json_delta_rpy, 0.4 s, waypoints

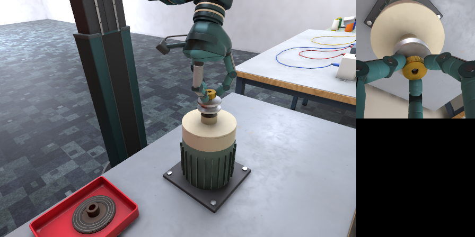R 549 -239 998, -1 16 -99, -6 99 16, 27, tips 0 -23 152, 18 10 151, -19 11 152. Base. Camera 774 -670 1224, -51 68 -53, 82 57 -5

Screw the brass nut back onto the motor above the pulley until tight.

{"arm": {"position": {"x": -0.3, "y": 0.0, "z": 0.9}, "rotation": {"roll": -0.1, "pitch": 0.0, "yaw": -57.0}, "grip": 0.08, "thumb": {"thumb_x": 0.0, "thumb_y": 11.0, "thumb_z": -4.0}, "index": {"index_x": -11.0, "index_y": -7.0, "index_z": -5.0}, "middle": {"middle_x": 13.0, "middle_y": -8.0, "middle_z": -6.0}}, "base": {"forward": -0.1, "left": 0.0, "turn_left": 0.0}}
